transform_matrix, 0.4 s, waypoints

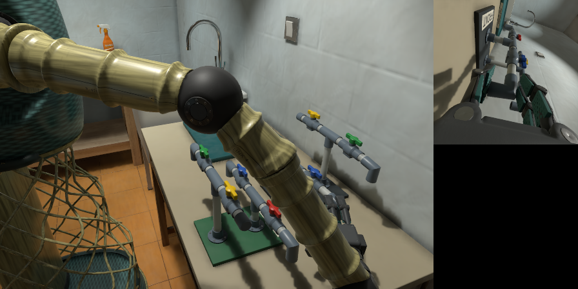R 859 -397 98, 30 95 4, 0 -4 100, 53. Base. Camera 450 -968 653, 15 86 -48, 98 -18 -2
matrix: -0.955 0.000 0.296 0.859 0.296 -0.042 0.954 -0.397 0.013 0.999 0.040 0.098; gripper: 0.053
base: 0.000 0.000 0.000

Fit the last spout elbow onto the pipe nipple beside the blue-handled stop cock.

matrix: -0.955 0.000 0.296 0.858 0.295 -0.042 0.954 -0.394 0.012 0.999 0.040 0.098; gripper: 0.043
